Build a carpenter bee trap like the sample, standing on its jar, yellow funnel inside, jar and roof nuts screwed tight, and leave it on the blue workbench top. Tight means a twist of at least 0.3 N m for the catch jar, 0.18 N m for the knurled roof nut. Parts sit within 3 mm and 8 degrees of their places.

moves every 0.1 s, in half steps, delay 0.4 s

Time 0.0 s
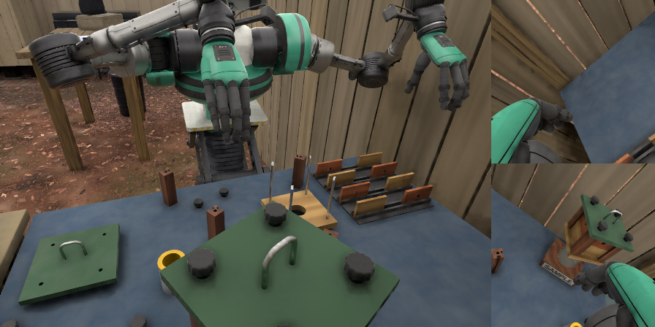C530 R499552383500600500527500404096t515488623i521606624m504606625r487607622l472604602e410531410 L609553425500600501473499596096t515512623i521394624m504394625r487393622l472396602e611559512

hold
R500508500 L500506500
R500524498e501522494 L500524498e499526494
R500538498502500500500e503542488 L500538498502500500500e502544490
R500544498e504550484 L500544498e503552486
R500526498e503536488 L500526498e503542488
R500506502498500500500 L499508504498500500500e502524492
R499494506
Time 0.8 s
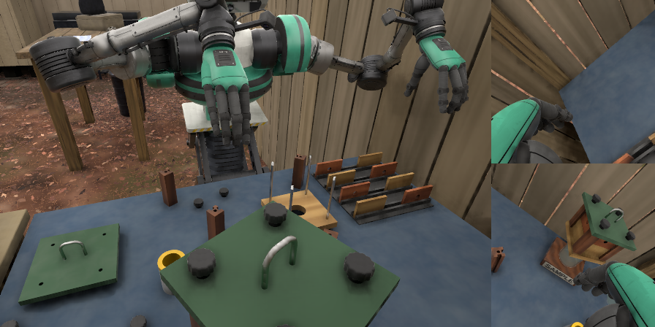C530 R499556383500600500527500404096t515488623i521606624m504606625r487607622l472604602e410533410 L609557425500600501473499596096t515512623i521394624m504394625r487393622l472396602e611561512

hold
hold
L498502498
hold
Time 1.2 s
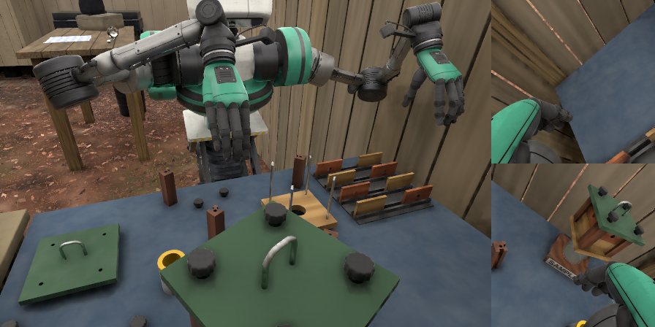C530 R499560382500600500527500404096t515488623i521606624m504606625r487607622l472604602e411541407 L609562425500600501473499596096t515512623i521394624m504394625r487393622l472396602e611570509

B498493503
B495481508
B493470513
B492465515
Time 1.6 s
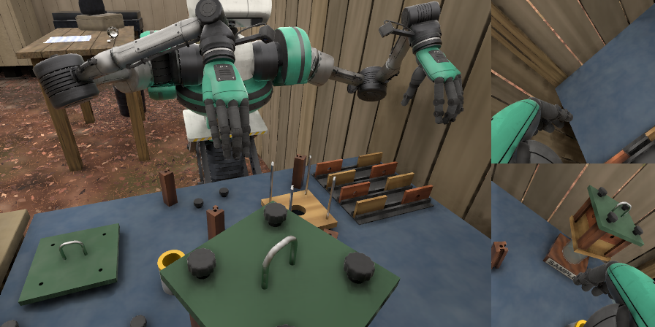C530 R499560383500600500527500404096t515488623i521606624m504606625r487607622l472604602e411541407 L609562425500600501473499596096t515512623i521394624m504394625r487393622l472396602e611570510

B492469513
B495480509
hold
hold
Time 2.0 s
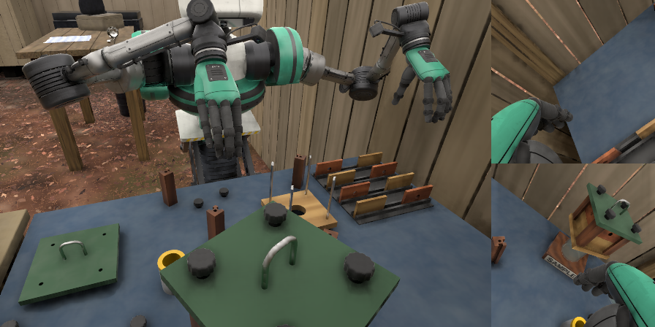C530 R493560383500600500529500404096t515488623i521606624m504606625r487607622l472604602e406541405 L602562428499600501471499596096t515512623i521394624m504394625r487393622l472396602e604570512

hold
hold
hold
hold
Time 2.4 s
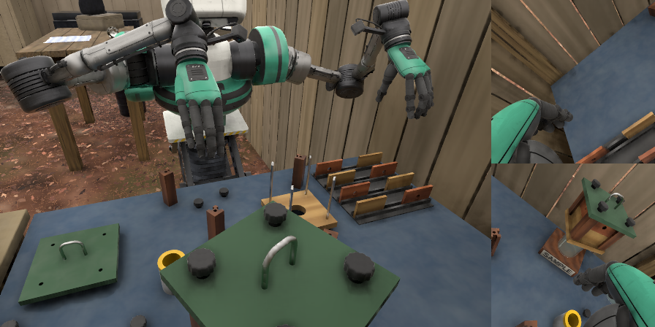C530 R488560383501600500531500405096t515488623i521606624m504606625r487607622l472604602e399541403 L596561431500600501469499595096t515512623i521394624m504394625r487393622l472396602e594570515

hold
hold
E501493
E504472
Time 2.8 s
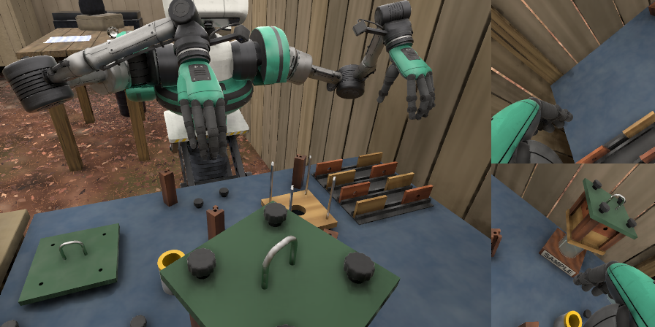C530 R488560383500600500531500405096t515488623i521606624m504606625r487607622l472604602e399541403 L596561431500600501469499595096t515512623i521394624m504394625r487393622l472396602e594570515

E509446
E512428
E511431
E507453
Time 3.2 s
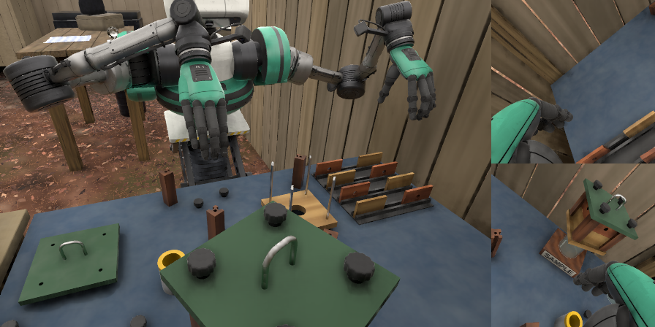C530 R488560383500600500531500405096t515488623i521606624m504606625r487607622l472604602e399541403 L596562431499600501469499595096t515512623i521394624m504394625r487393622l472396602e595570515

hold
hold
hold
hold
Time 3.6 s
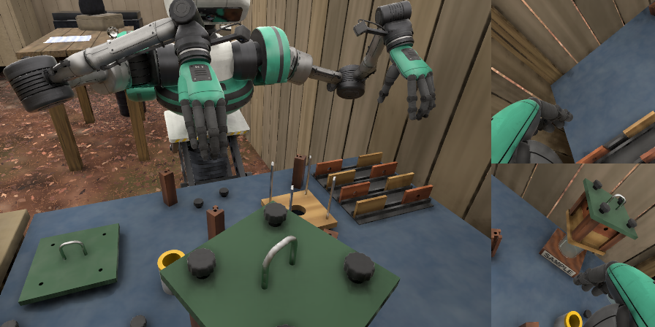C530 R488560383500600500531500405096t515488623i521606624m504606625r487607622l472604602e399541403 L596562431500600501469499595096t515512623i521394624m504394625r487393622l472396602e594570515

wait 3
Rr500498500
Ri501500500m501500500r500475500l501490505
Ri502500500m502500500r501445484l504460505
Ri502500500r502442458l507438483
Rr502463447l506449456
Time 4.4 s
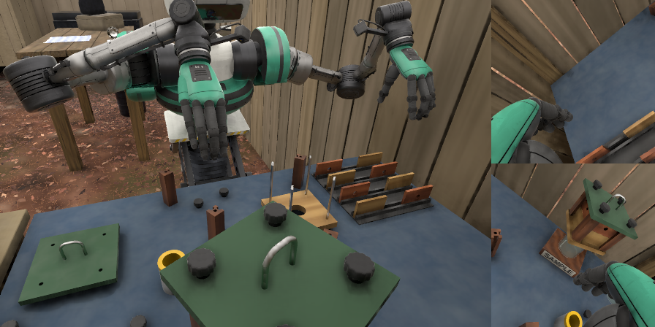C530 R488560383500600500531500405096t515488623i521606624m504606625r487607622l472604602e399541403 L596562431500600501469499595096t515512623i521394624m504394625r487393622l472396602e595570515

Rl503477457
Rl500498475
Rr500501497l500501494
Rr500500499l501500498
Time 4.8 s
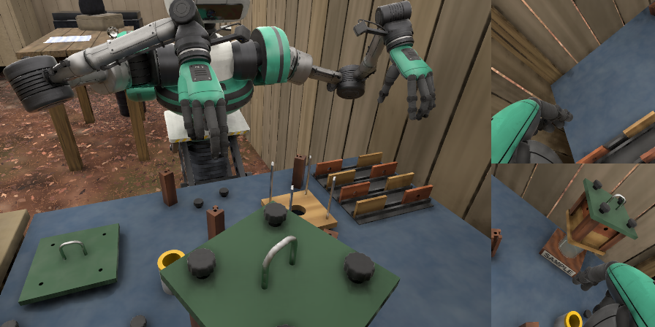C530 R488560383500600500531500405096t515488623i523605624m506606625r489544592l477549597e399541403 L596562431500600501469499595096t515512623i521394624m504394625r487393622l472396602e595570515

Rl501500498 Lr500503501
Li501500500m501500500r500525500l501510505
Li502500500m502500500r501555484l504540505
Rl500501499 Li502500500r502558458l507562483
Lr502536446l506551456
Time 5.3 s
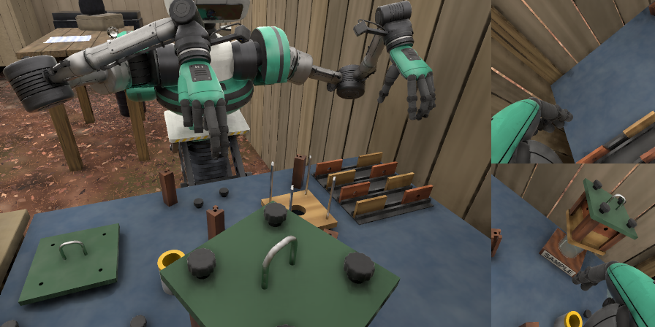C530 R488560383500600500531500405096t515488623i523606624m506606625r490540567l479538562e399541403 L596562431500600501469499595096t515512623i521394624m504394625r487393622l472396602e595570515

Lr501512463l503523457
Ll500502475
Lr500500497l500499494
Ll501500498
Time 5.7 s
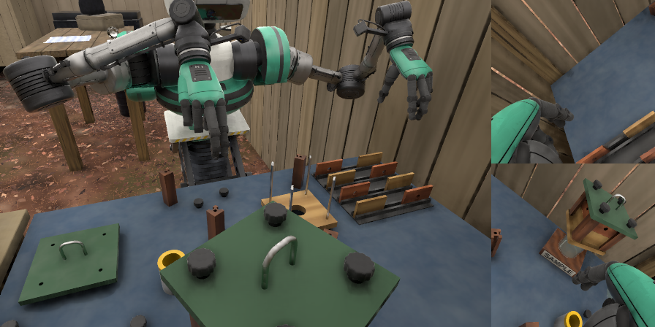C530 R488560383500600500531500405096t515488623i523606624m506606625r490540566l479539560e399541403 L596562431500600501469499595096t515512623i523395624m506394625r488449604l476439606e595570515

R501500503503500499500 Ll501500498
R502504507505500498500
R504510512510498495500
R508516520517496493500
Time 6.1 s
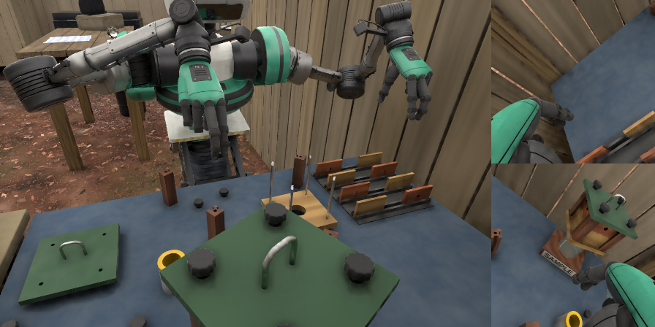C530 R488560383500600500531500405096t515488623i523606624m506606625r490540567l479539560e399541403 L596562431500600501469499595096t515512623i523394624m506394625r490460567l478462562e595570515

R510520527523496489500e493510502
R512522534528496486500e489514502
R516522541533496484500e489518502
R517520550541498480500e486524504
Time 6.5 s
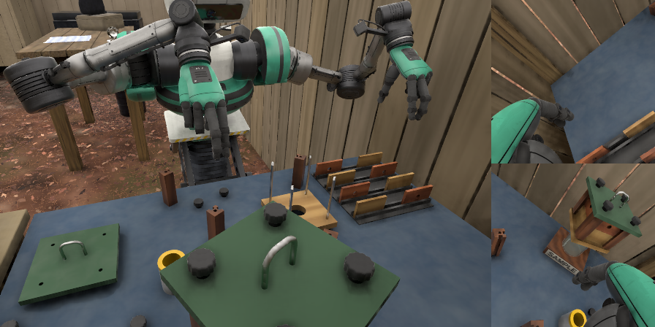C530 R489561384502600504532503405096t515488623i523606624m506606625r490540567l479539560e399542403 L596562431500600501469499595096t515512623i523394624m506394625r490460567l479462560e595570515

R517516556548500478500e484528505
R517510561553500476500e485530506
R518500565557502475500e481532506
R517488567564504473500e478532509
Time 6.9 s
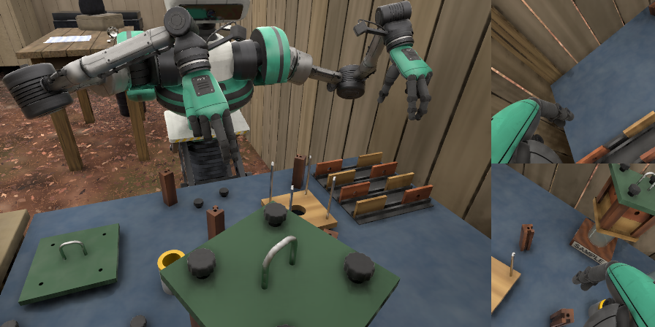C530 R492566392511596524536519409096t515488623i523606624m506606625r490540567l479539560e397545403 L596562431499600501469499595096t515512623i523394624m506394625r490460567l479462560e595570515

R515476566571506471500e477534511
R511460561575510471500e474536514
R507448553581512473500e473536516
R505432540587514473500e473534518
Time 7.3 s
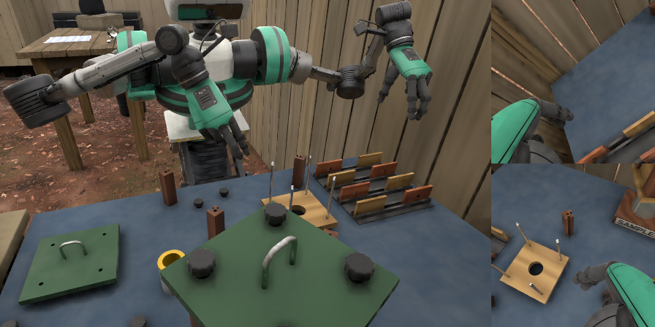C530 R497567406527578557541544420096t515488623i523606624m506606625r490540567l479539560e394551404 L596562431499600501469499595096t515512623i523394624m506394625r490460567l479462560e594570515

R503420522591518474500e472536520
R499412502595520475500e471534522
R494408479598522474500e470530526
R491406457599524475500e470526526
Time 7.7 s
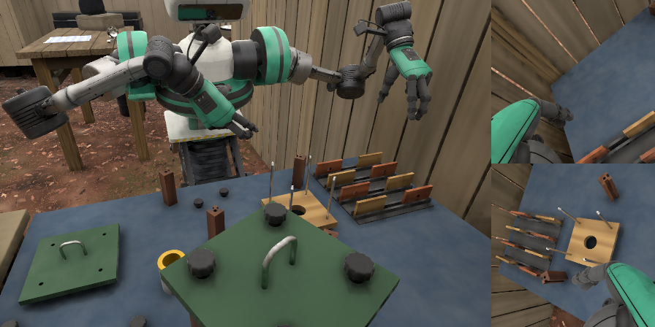C530 R500558421544530585549571449096t515488623i523606624m506606625r490540567l479539560e388559407 L596562431499600501469499595096t515512623i523394624m506394625r490460567l479462560e595570515

R490410435601528477500e471522524
R492422417602532480500e473516523
R494442405599536483500e476510521
R496468399592538489500e477504518
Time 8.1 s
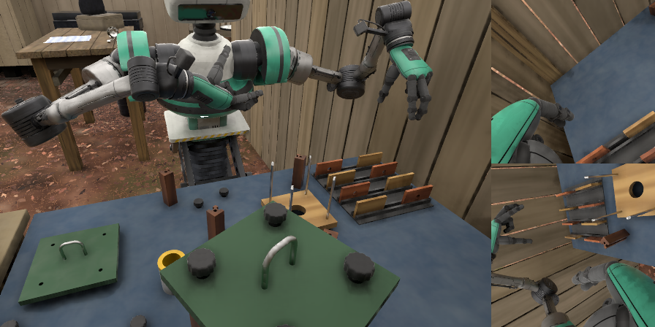C530 R501537421555463575560580495096t515488623i523606624m506606625r490540567l479539560e382565412 L596562431499600501469499595096t515512623i523394624m506394625r490460567l479462560e594570515

R497496404587540500500e483502513
R495522408582540507500e483500511
R488544411580540512500
R478564416580538519500
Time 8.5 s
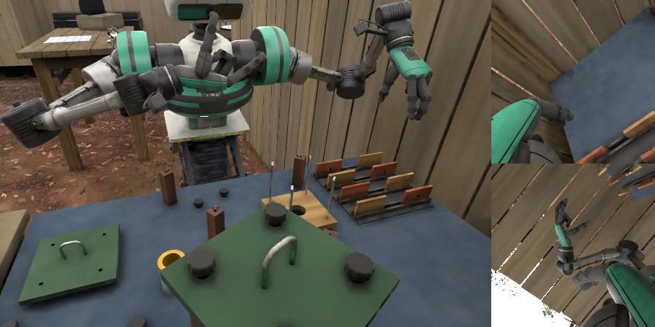C530 R499519403557419516575559532096t515488623i523606624m506606625r490540567l479539560e377568417 L596562431499600501469499595096t515512623i523394624m506394625r490460567l479462560e594570515

R463576422583538522500e481484513
R448584429588538521500e480484514
R432588439593538519500e478482516
R416582450595538513500e475478517
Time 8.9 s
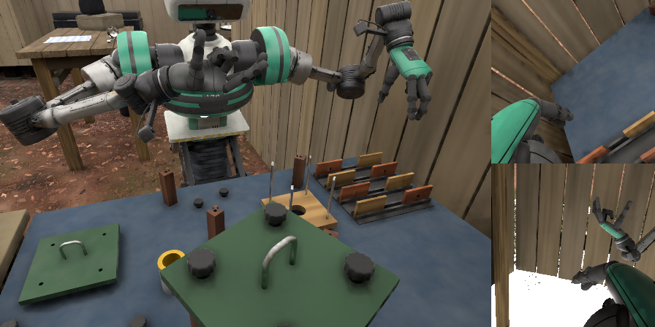C530 R498523380554431452584539538096t515488623i523606624m506606625r490540567l479539560e373567419 L596562431499600501469499595096t515512623i523394624m506394625r490460567l479462560e595570515

R406572466592540508500
R402554484589542505500
R403536499585540499500
R407522513580540495500
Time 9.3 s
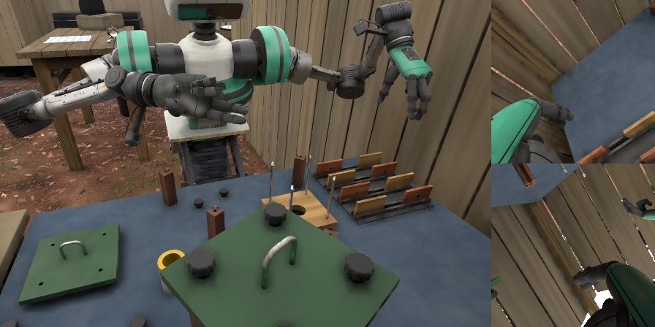C530 R486542363541485410589527536096t515488623i523606624m506606625r490540567l479539560e369564422 L596562431500600501469499595096t515512623i523394624m506394625r490460567l479462560e594570515

R413510525572538493500e485482518
R423498535566534493500
R431492540559532493500
R441482543553528493500
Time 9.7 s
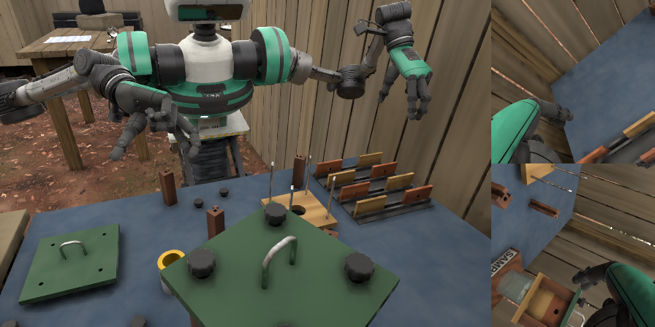C530 R465557359514547413597510520096t515488623i523606624m506606625r490540567l479539560e363558427 L596562431500600501469499595096t515512623i523394624m506394625r490460567l479462560e595570515

R449478544548524495500
R456478542542520495500
R464478536535518495500
R470478532528514497500
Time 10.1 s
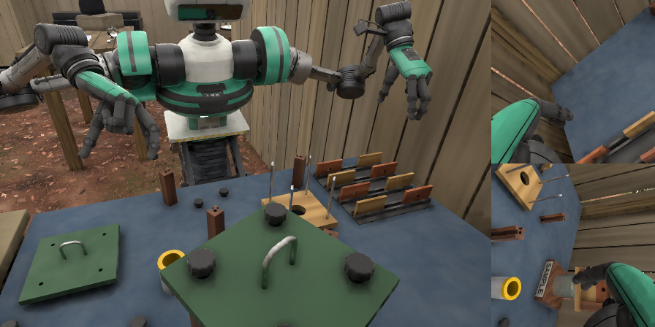C530 R447560368499583444600499497096t515488623i523606624m506606625r490540567l479539560e359553432 L596562431499600501469499595096t515512623i523394624m506394625r490460567l479462560e594570515

R476480528522510497500
R482484521518508498500
R489490515511506499500
R495496509506502500500
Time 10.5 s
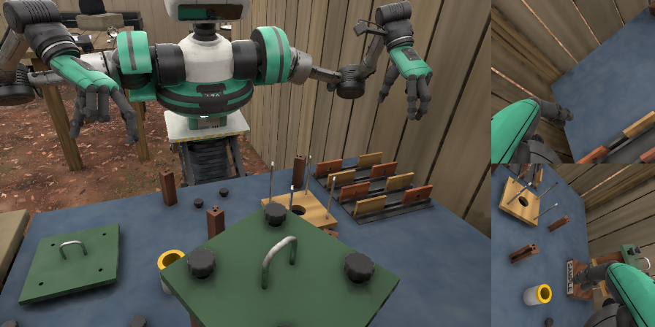C530 R438556378496596473598498481096t515488623i523606624m506606625r490540567l479539560e356550436 L596562431499600501469499595096t515512623i523394624m506394625r490460567l479462560e595570515

hold
hold
hold
L498500499
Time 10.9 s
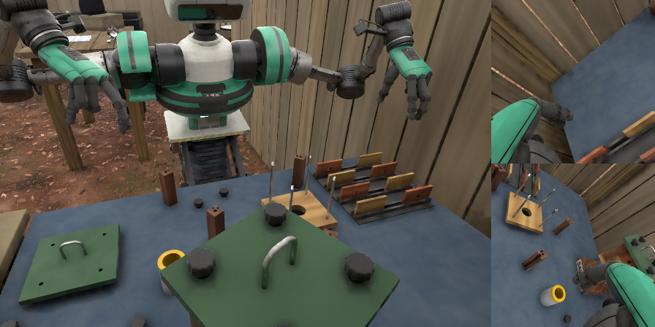C530 R434553383497599485597499475096t515488623i523606624m506606625r490540567l479539560e355548438 L596562431500600501469499595096t515512623i523394624m506394625r490460567l479462560e595570515

L496502494499500502500
L491504489499500504500e499504489
L485506482500500506500e499506483
L479508474499500508500e500506477
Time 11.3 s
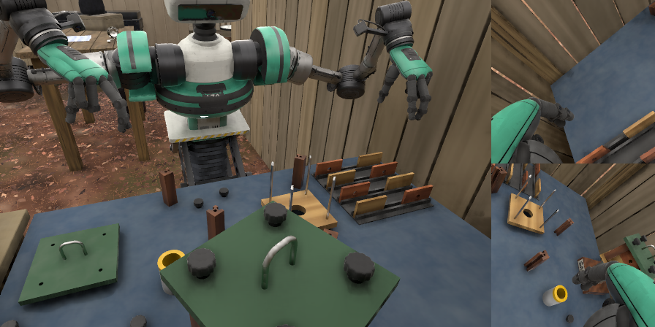C530 R433553384497599487597500475096t515488623i523606624m506606625r490540567l479539560e355548438 L596562431500600501469499595096t515512623i523394624m506394625r490460567l479462560e595570515

L474510466499502510500e500508470
L465512461499502510500e500508464
L457510454499502510500e499506460
L448508448499504510500e499502453
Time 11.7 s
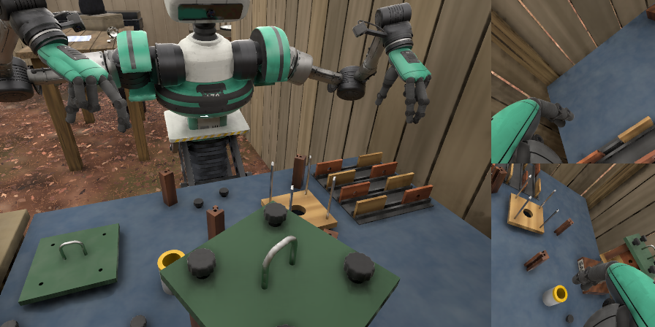C530 R433553384497599487597500475096t515488623i523606624m506606625r490540567l479539560e355548438 L594563428496600501469498595096t515512623i523394624m506394625r490460567l479462560e594570513

L438506445501504511500e498498449
L431506443501504509500e497492442
L427500441500506506500e495486441
L423500442501506504500e493480439
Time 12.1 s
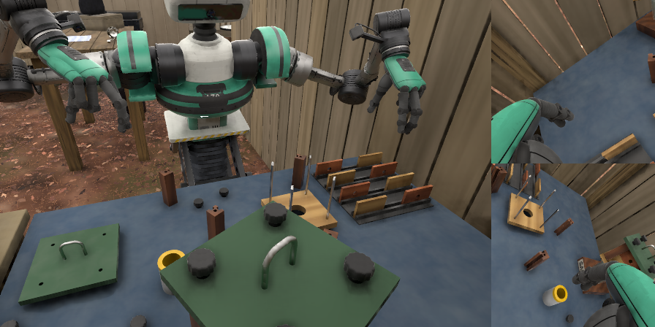C530 R433553384497599487597500475096t515488623i523606624m506606625r490540567l479539560e355548438 L585565418489599501471496595096t515512623i523394624m506394625r490460567l479462560e594572506

L417498444502504501500e493470439
L417496451503504497500e493462441
L420494456503504492500e490456444
L425496460501502490500e488452447
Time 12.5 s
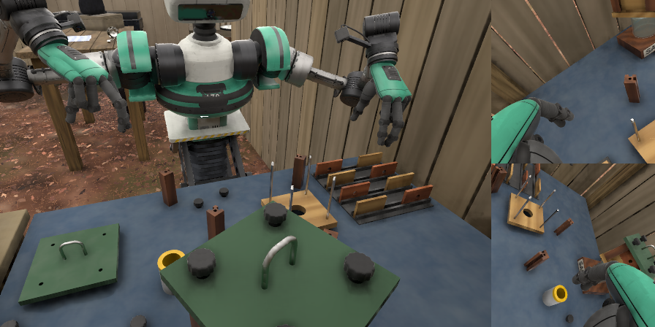C530 R433553384497599487597500475096t515488623i523606624m506606625r490540567l479539560e355548438 L570566406484599503475493597096t515512623i523394624m506394625r490460567l479462560e594570493

L433498467502500488500e487448451
L442500472503498486500e485446457
L452498473501498484500e486444466
R500498500 L463498479499496483500e484444471
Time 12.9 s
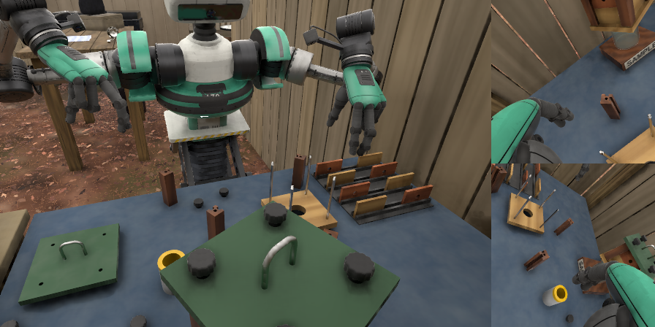C530 R433553384497599487597500475096t515488623i523606624m506606625r490540567l479539560e355548438 L552565396488599506477491597096t515512623i523394624m506394625r490460567l479462560e591562480

L472500484498494482500e486450478
L482500485498494482500e484452480
L489500488499494485500e487456487
L495498490498494487500e490462492
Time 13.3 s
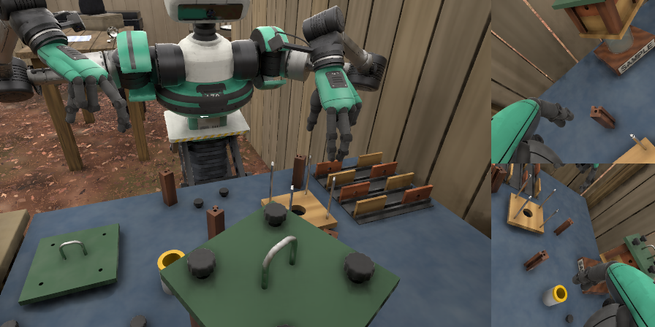C530 R433553384497599487597500475096t515488623i523606624m506606625r490540567l479539560e355548438 L541565390499600508475492597096t515512623i523394624m506394625r490460567l479462560e588550470

L498498493498496489500e491470495
L499498496498496493500
L499498497499498496500e496486499
L501500498499498497500
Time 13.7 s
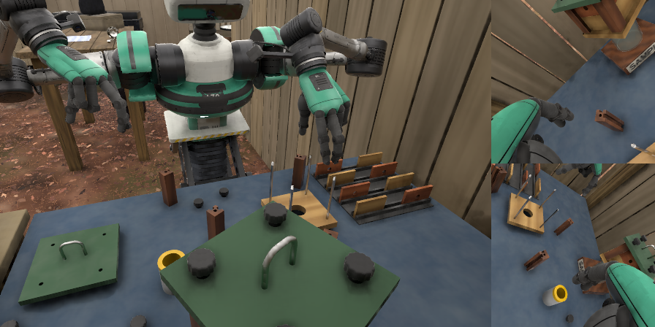C530 R433553384497599487597500475096t515488623i523606624m506606625r490540567l479539560e355549437 L538565387511599507470497595096t515512623i523394624m506394625r490460567l479462560e585540466

hold
hold
L499522502t500499500i500503501m500501500
L499546502t500494501i500510501m500507500
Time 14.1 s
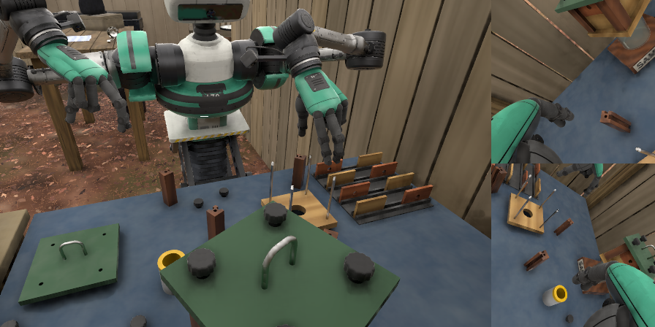C530 R433553384497599487597500475096t515488623i523606624m506606625r490540567l479539560e355548437 L538565386516598506467500595096t515512623i523394624m506394625r490460567l479462560e583535465

L499570502t500488501i500514501m500512500
L500580500t500486501i501512500m500512500
L500582500500502500500t500489500i501504500m500510500
L500576500t500496500i500503500m500505500e505526504
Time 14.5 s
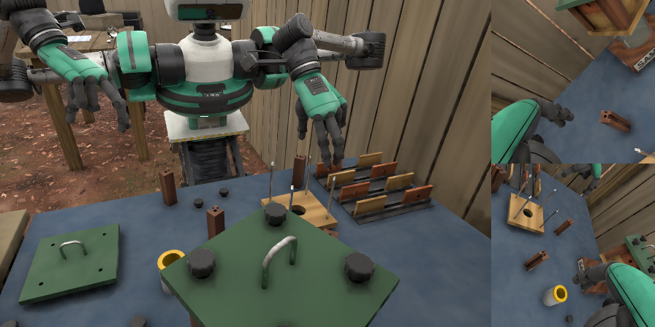C530 R433553384497599487597500475096t515488623i523606624m506606625r490540567l479539560e355548437 L538568386516598506467500594096t515512623i523396625m506395625r490460567l479462560e583536465

L499562502t500497500m500502500r500500499e503516503
L499546502500500500500t500499500m500502500
L499526502
hold
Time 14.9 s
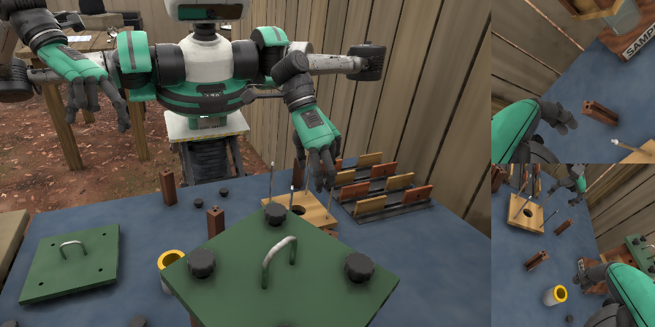C530 R433553384497599487597500475096t515488623i523606624m506606625r490540567l479539560e355548437 L538585386516598506468500595072t515496624i524410626m506409625r490460567l479462560e585543466

hold
L500498500
hold
hold
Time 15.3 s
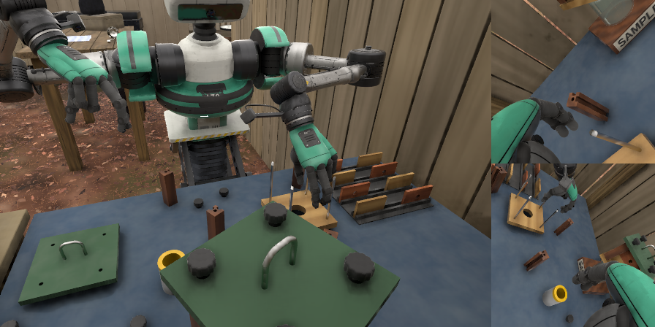C530 R433553384497599487597500475096t515488623i523606624m506606625r490540567l479539560e355548438 L538593386517598506468500595068t515495624i523411626m506411625r490460566l479462560e585546466

hold
L498498499
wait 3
L511516510500498500500
L519534519500496500500
L516548516
L508552507
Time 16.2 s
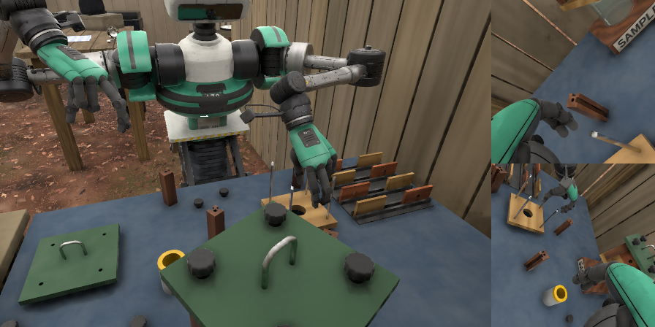C530 R433553384497599487597500475096t515488623i523606624m506606625r490540567l479539560e355548438 L538593386517598506468500595068t515495624i523411626m506411625r490460566l479462560e585546466

L501556503
L500556500
L500554500
L500554500e497516497
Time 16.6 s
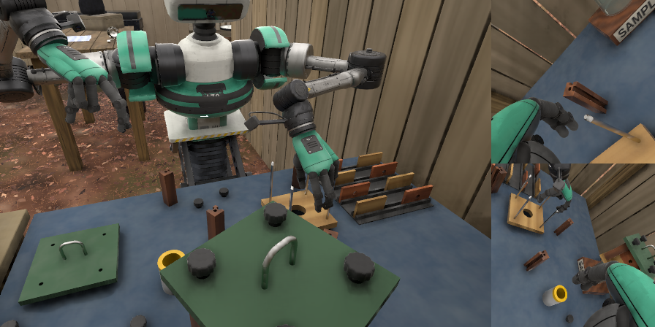C530 R433553384497599487597500475096t515488623i523606624m506606625r490540567l479539560e355548438 L541599389516598506466500594068t515495624i523411626m506411625r490460566l479462560e587548468

L500550500e496512494
L500542500
L499526502
hold
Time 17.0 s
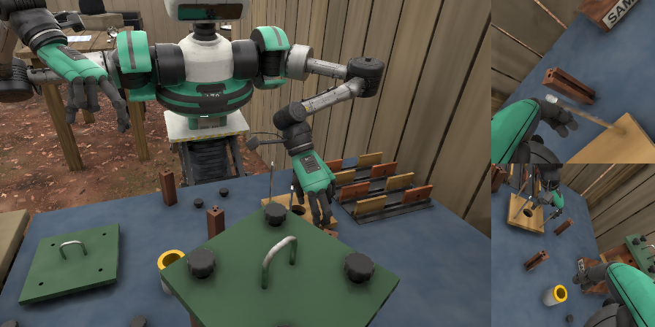C530 R433553384497599487597500475096t515488623i523606624m506606625r490540567l479539560e355548438 L541611389516598506466500594068t515495624i523411626m506411625r490460566l479462560e587554468

hold
hold
Lt500495500i500504500m501505500
hold
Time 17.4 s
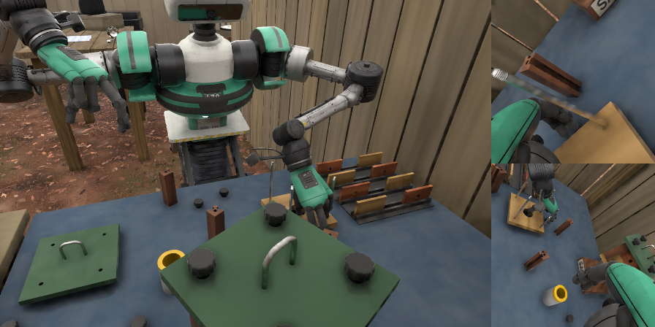C530 R433553384497599487597500475096t515488623i523606624m506606625r490540567l479539560e355549437 L541620389517598506466500594068t515495624i523411626m506411625r490460566l479462560e586556468

Lt500495500i500504500m500505500
Lt500495500i500505500m500505500
Lm500505500
Lt500496500i500505500m500505500
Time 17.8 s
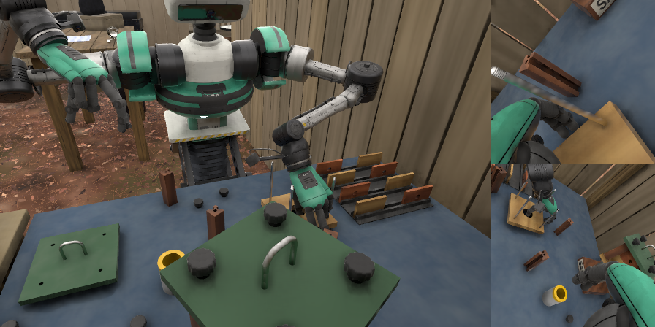C530 R433553384497599487597500475096t515488623i523606624m506606625r490540567l479539560e355549437 L541620389517598506466500594064t515493624i523414626m506414625r490460566l479462560e586556468

Lt500496500i500505500m500505500
Lt500501500i500505500m500505500
Li500505500m500505500
Li500505500m500501500
